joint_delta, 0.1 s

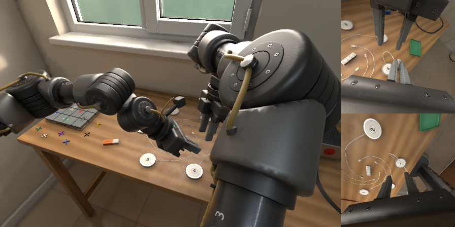R joints 125 11 -137 65 -76 61 7, 588 -223 156, -21 13 -97, -80 -59 10, 34. L joints 98 -3 -80 89 -60 -15 -51, 531 -204 141, 33 -63 -70, -80 -58 15, 6. Torso joints 583. Camera 184 -261 555, 73 27 -63, 33 -94 -2

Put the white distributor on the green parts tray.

R446515568449523461588500 L482541505504543563386494
